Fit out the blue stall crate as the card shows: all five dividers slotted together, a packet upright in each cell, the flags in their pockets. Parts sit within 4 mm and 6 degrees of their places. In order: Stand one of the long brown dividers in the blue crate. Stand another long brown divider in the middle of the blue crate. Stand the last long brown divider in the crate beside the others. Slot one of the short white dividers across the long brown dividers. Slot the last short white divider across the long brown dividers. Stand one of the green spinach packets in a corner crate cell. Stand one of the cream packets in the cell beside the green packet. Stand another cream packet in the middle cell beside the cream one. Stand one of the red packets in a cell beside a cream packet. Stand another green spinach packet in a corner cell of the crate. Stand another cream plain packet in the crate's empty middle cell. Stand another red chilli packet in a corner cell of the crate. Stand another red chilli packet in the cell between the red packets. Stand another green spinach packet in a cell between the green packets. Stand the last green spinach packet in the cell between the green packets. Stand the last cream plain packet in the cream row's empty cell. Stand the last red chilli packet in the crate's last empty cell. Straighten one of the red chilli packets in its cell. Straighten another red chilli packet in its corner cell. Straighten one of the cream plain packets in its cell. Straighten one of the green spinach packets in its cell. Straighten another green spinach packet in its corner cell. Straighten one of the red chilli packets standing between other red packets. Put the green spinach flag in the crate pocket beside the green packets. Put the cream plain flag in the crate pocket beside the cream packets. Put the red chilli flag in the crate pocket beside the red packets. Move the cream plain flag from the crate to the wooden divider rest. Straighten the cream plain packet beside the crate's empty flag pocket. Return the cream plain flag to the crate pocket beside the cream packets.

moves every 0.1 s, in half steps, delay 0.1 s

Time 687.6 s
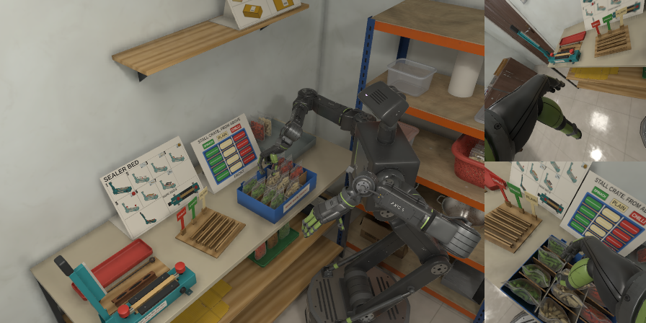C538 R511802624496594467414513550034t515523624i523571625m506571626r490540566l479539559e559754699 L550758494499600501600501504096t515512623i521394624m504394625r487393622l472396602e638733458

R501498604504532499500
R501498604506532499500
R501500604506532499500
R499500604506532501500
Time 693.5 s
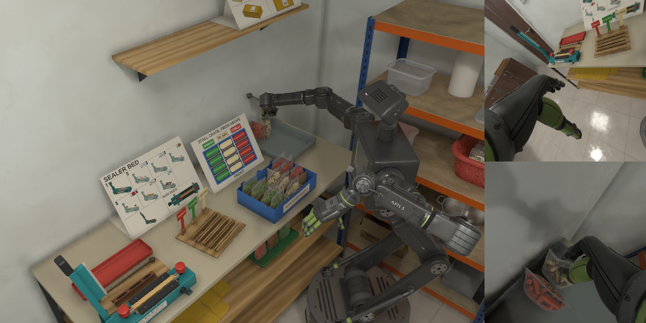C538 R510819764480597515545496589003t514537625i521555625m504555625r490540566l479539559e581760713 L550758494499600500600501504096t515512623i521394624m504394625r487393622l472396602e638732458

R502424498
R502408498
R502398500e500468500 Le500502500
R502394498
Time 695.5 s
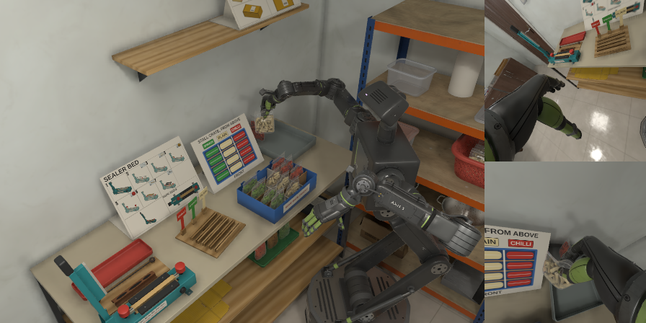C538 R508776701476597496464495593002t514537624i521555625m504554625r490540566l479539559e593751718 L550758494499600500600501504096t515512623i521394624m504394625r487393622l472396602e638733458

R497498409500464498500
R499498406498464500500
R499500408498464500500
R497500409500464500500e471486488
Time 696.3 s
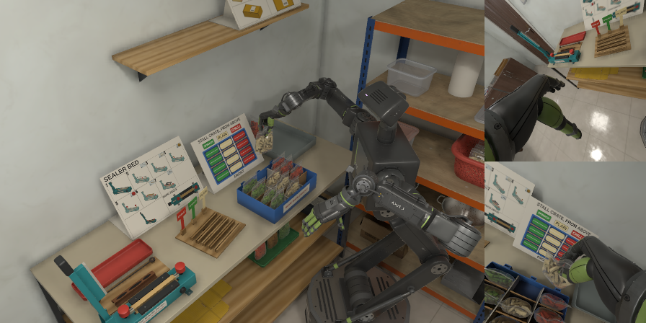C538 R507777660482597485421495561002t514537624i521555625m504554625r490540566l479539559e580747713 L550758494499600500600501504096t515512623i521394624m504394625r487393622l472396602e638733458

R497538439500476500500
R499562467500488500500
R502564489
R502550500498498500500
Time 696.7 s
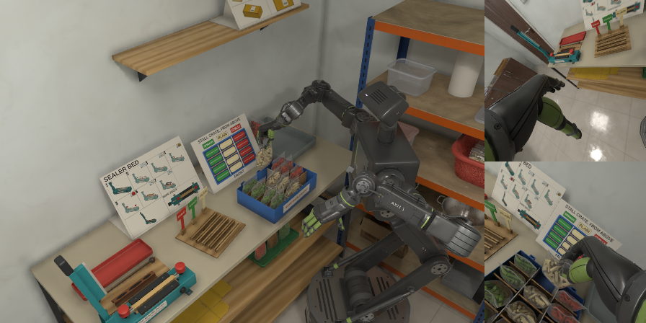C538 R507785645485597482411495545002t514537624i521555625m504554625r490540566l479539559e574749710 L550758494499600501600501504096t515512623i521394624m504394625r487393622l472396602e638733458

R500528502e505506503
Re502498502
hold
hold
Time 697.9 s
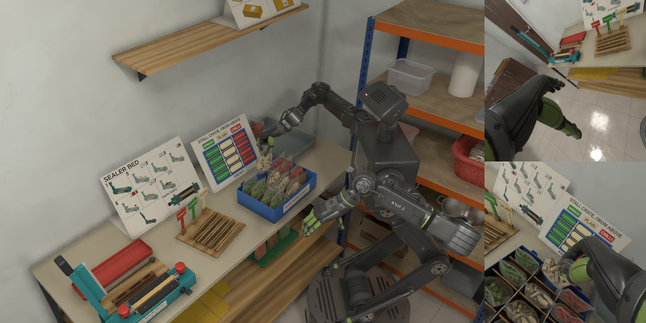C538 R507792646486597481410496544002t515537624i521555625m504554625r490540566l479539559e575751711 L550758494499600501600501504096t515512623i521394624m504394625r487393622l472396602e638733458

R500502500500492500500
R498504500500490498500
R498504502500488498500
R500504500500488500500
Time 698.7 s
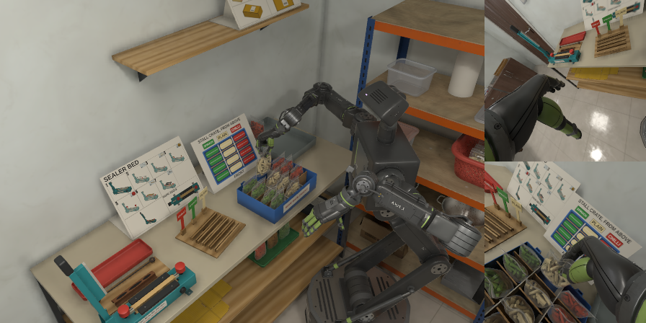C538 R507795645489597479406497533002t515537624i521555625m504554625r490540566l479539559e577753712 L550758494499600501600501504096t515512623i521394624m504394625r487393622l472396602e638733458

R500538502498500498500
R498544502495500497500
R499552504493500495500
R501560506493500497500
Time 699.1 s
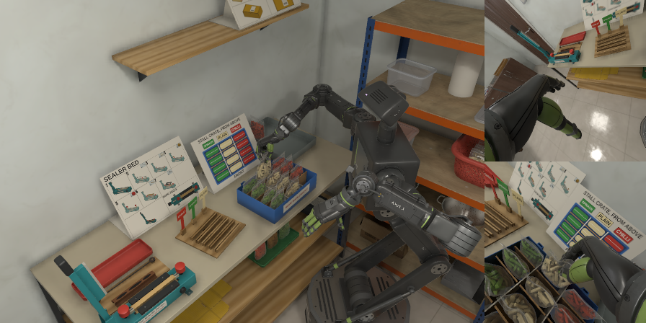C538 R506804645491597476405499532002t515537624i521555625m504554625r490540566l479539559e578756712 L550758494499600501600501504096t515512623i521394624m504394625r487393622l472396602e638733458

R503562504494500499500e504512501
R503552504
R500538502498500502500
R500522502
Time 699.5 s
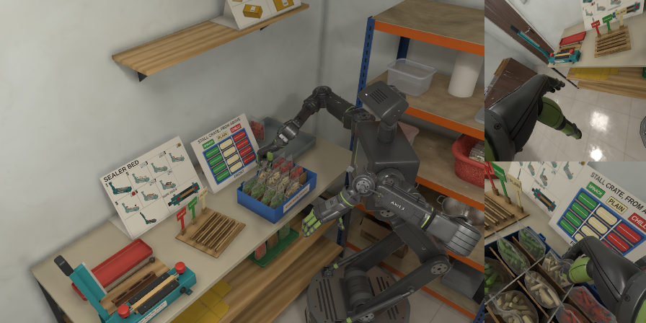C538 R507817646493596472405502532002t515537624i521555625m504554625r490540566l479539559e579759713 L550758494499600501600501504096t515512623i521394624m504394625r487393622l472396602e638733458

hold
hold
R502498500
hold
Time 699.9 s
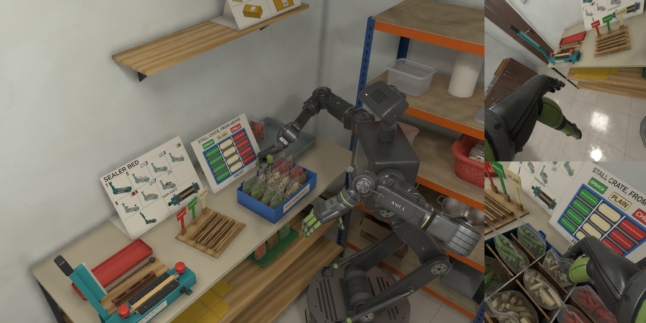C538 R507819646492596472405501532002t515537624i521555625m504554624r490540566l479539559e579760713 L550758494499600501600501504096t515512623i521394624m504394625r487393622l472396602e638733458

hold
hold
hold
hold
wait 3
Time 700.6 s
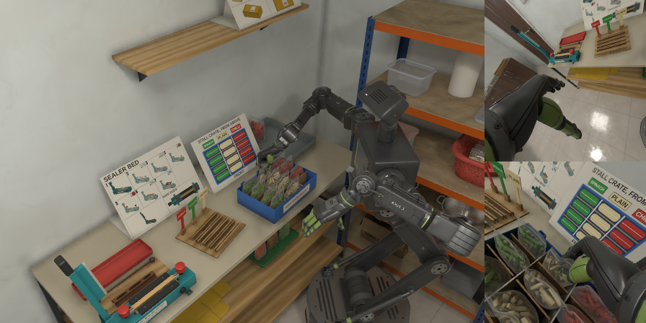C538 R507819646492596472405502532002t515537624i521555625m504554624r490540566l479539559e579760713 L550758494499600501600501504096t515512623i521394624m504394625r487393622l472396602e638733458

Rt500501500i500499499m500499500
Rt500486500i503516500m503517501
Rt500481499i504521499m503522500
Rt500482499i503517500m503518500
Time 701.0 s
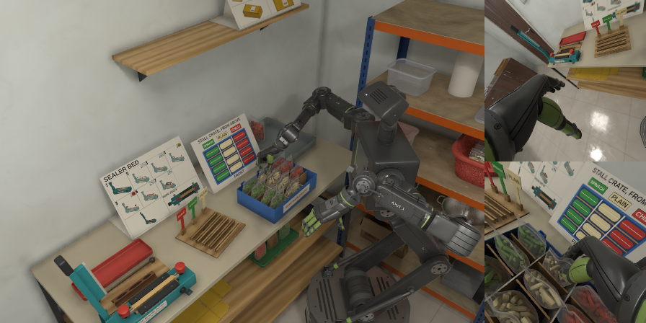C538 R507819646492596472405502532008t515535625i522558625m505558625r490540566l479539559e579760713 L550758494499600501600501504096t515512623i521394624m504394625r487393622l472396602e638733458

R500494500t500494499i501505500m500505500
R500470502t500501500i499498501m499499501
R501442504
R499422513500506500500t500502501
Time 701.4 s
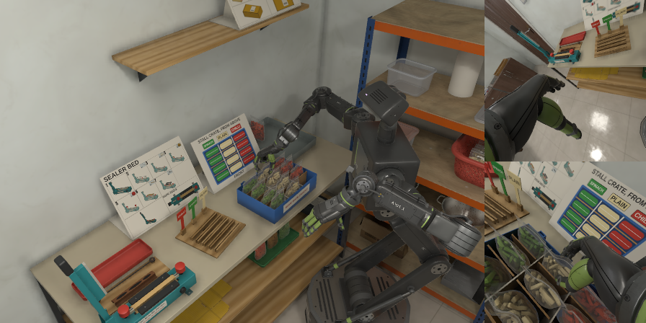C538 R507817646492596472405502532038t515520624i524573625m507573625r490540566l479539559e580759713 L550758494499600501600501504096t515512623i521394624m504394625r487393622l472396602e638733458

R499418525500512500500m500499500
R500446547500522498500
R498480568502530498500
R496496577502534500500
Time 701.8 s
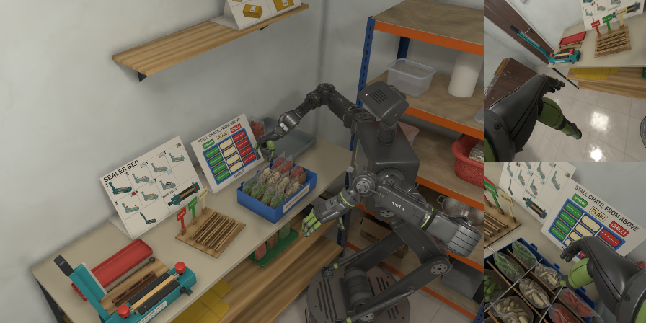C538 R506802652490596473409502541034t515522625i524571626m506571625r490540566l479539559e583755715 L550758494499600501600501504096t515512623i521394624m504394625r487393622l472396602e638733458

R496500577502536500500
R496500577502536500500
R495498575502534500500
R496498577504534499500
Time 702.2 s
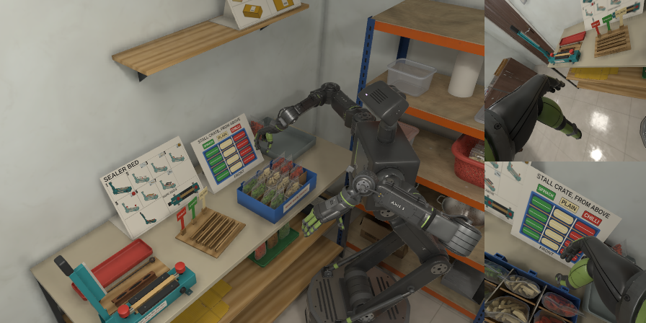C538 R505802669484596478423502564034t515522625i523571626m506571625r490540566l479539559e589755717 L550758494499600500600501504096t515512623i521394624m504394625r487393622l472396602e638733458

R498500576504536499500
R497500574502536500500
R495498575502534500500
R495498575502534500500e502492500 Le498500500
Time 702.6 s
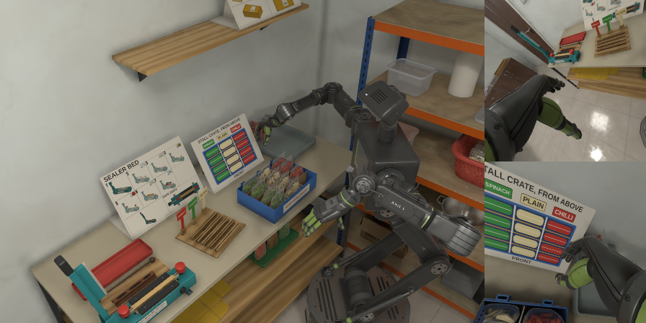C538 R504802686479597484443501582034t515522625i523571626m506571625r490540566l479539559e592756717 L550758494499600501600501504096t515512623i521394624m504394625r487393622l472396602e638733458

R495498575502536500500
R495498575504536499500
R495498573504534499500
R495498573502534500500
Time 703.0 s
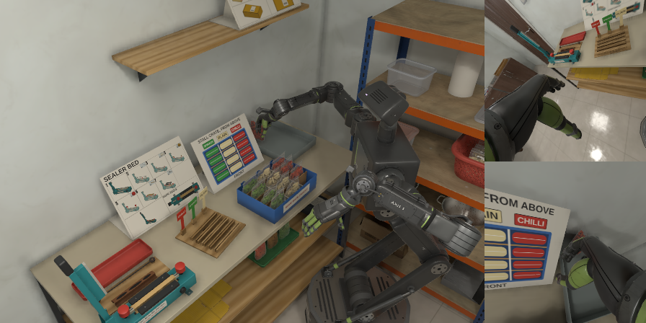C538 R503802703477597492467500594034t515522625i523571626m506571625r490540566l479539559e592755717 L550758494499600500600501504096t515512623i521394624m504394625r487393622l472396602e638733458

R495498575502534500500
R495500575504536499500
R495498573504536499500
R495498573502534500500
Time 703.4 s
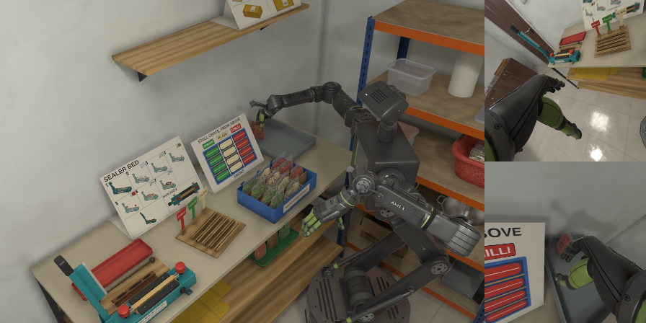C538 R502802720476597500493499600034t515522625i523571626m506571625r490540566l479539559e589755717 L550758494499600500600501504096t515512623i521394624m504394625r487393622l472396602e638733458

R495498575502534500500
R495498575504536499500
R495498573504534499500e467496489
R495496566502532500500e466494485
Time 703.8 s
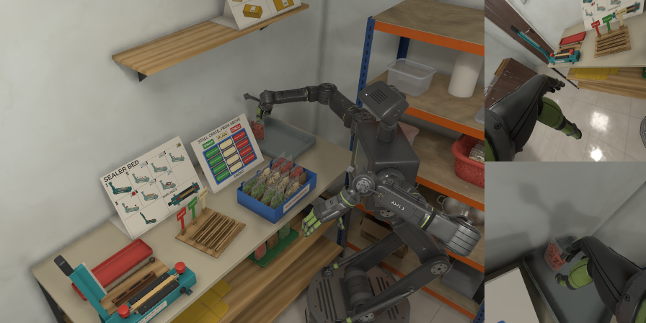C538 R501802737478597507519497598034t515522625i523571626m506571625r490540566l479539559e583755715 L550758494499600500600501504096t515512623i521394624m504394625r487393622l472396602e638733458

R496496560502530502500e464498483
R498502549504524499500e468502486
R500502537502516500500e473502487
R498500519502510500500e484502491
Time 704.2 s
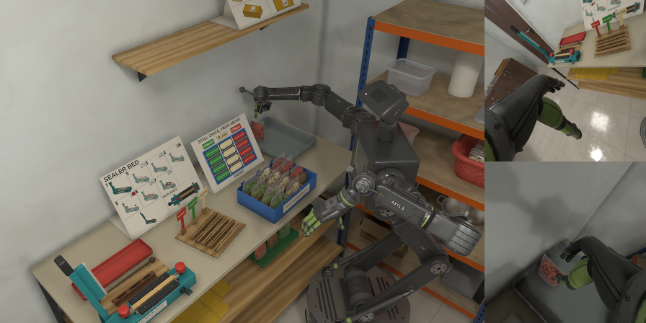C538 R500802751480597513540496591034t515522625i523571626m506571625r490540566l479539559e576755711 L550758494499600500600501504096t515512623i521394624m504394625r487393622l472396602e638732458

Re495498497
hold
hold
hold
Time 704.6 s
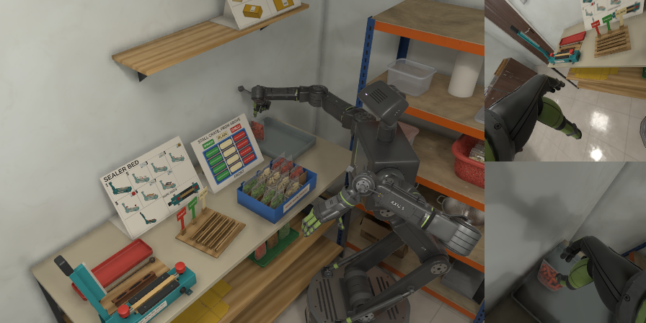C538 R500802753481597515544495590034t515522625i523571626m506571625r490540566l479539559e573755710 L550758494499600500600501504096t515512623i521394624m504394625r487393622l472396602e638733458

R502498500
hold
R502498498
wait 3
R499518496500500502500
R498540492500502502500
R499552494
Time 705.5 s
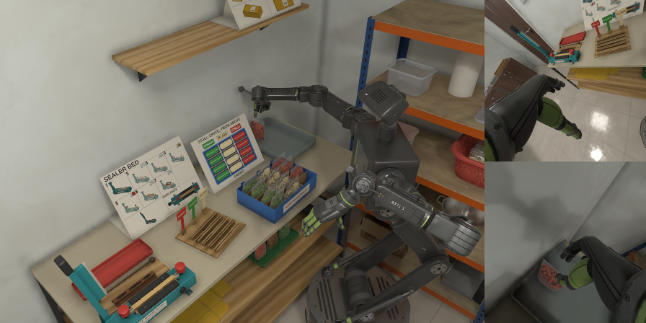C538 R500804753481597515544495590034t515522625i523571626m506571625r490540566l479539559e574756710 L550758494499600500600501504096t515512623i521394624m504394625r487393622l472396602e638733458

R498552498
R500546500
R502536500
R502518498
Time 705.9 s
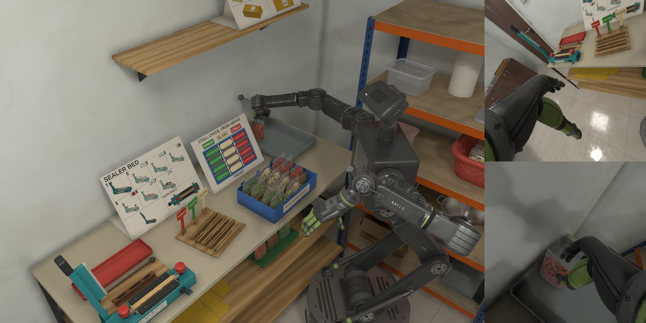C538 R499816752481597515545495589034t515522625i523571626m506571625r490540566l479539559e572760709 L550758494499600500600501504096t515512623i521394624m504394625r487393622l472396602e638733458

hold
hold
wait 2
Rt500509500i498494500m498492500
Rt500519499i498493501m497491501
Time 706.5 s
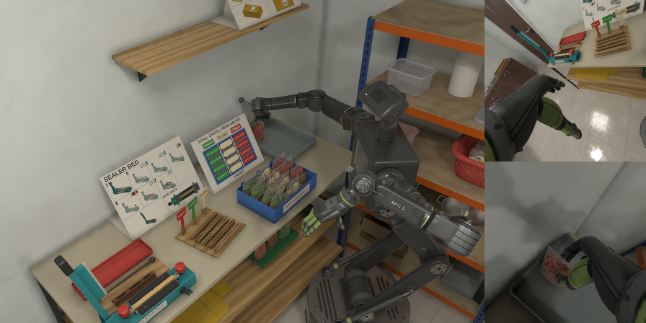C538 R499818752481597515545495589034t515522625i523571626m506571625r490540566l479539559e572761709 L550758494499600500600501504096t515512623i521394624m504394625r487393622l472396602e638733458

Ri499493500m498491500
Ri499492500m500490499
Ri499490498m501489497
Ri499489498
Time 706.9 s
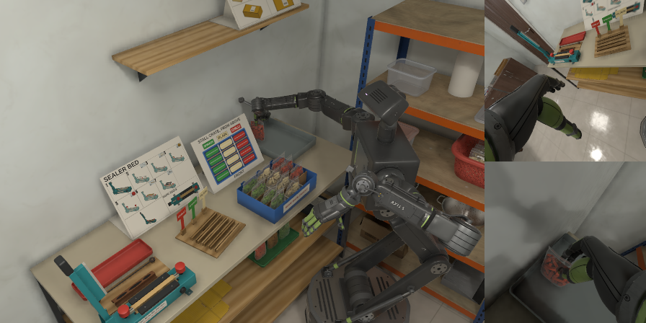C538 R499818752481597515545495589010t515537625i522564626m504561626r490540566l479539559e572761709 L550758494499600500600501504096t515512623i521394624m504394625r487393622l472396602e638733458

Ri500491498
Rm500496499
hold
hold
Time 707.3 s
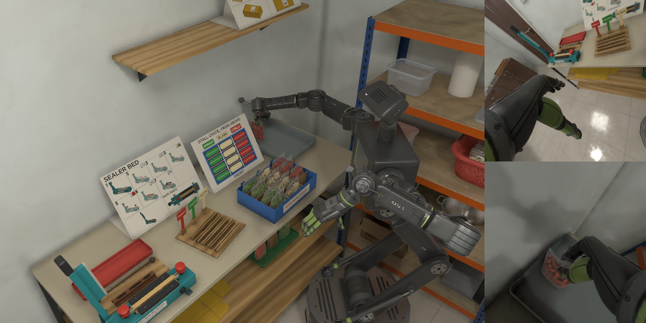C538 R499818752481597515545495589003t515537625i521556625m505555625r490540566l479539559e572761709 L550758494499600500600501504096t515512623i521394624m504394625r487393622l472396602e638733458

hold
R502476500t501504499
R502452500e505478505
R502430498
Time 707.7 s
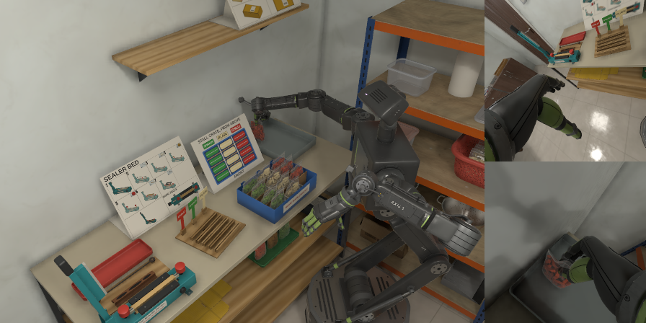C538 R499817752481597515545495589002t515537625i522555625m504554625r490540566l479539559e572760709 L550758494499600500600501504096t515512623i521394624m504394625r487393622l472396602e638733458

R505420497500498500500
R515418493500488500500
R524422487500478500500
R529430484500472500500
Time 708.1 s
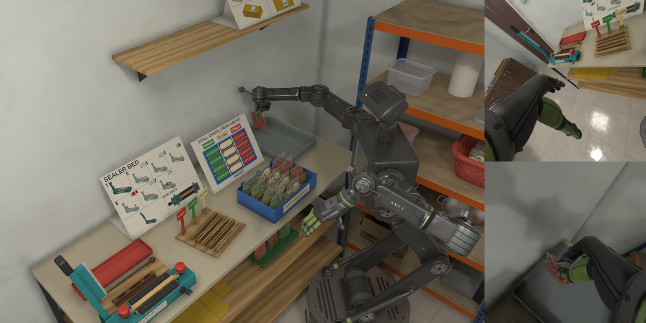C538 R501801751480597514541495591002t515537625i522555625m504554625r490540566l479539559e576755711 L550758494499600500600501504096t515512623i521394624m504394625r487393622l472396602e638733458

R533438481498468500500
R532440479498466500500
R532442479500466500500
R530444479500468500500
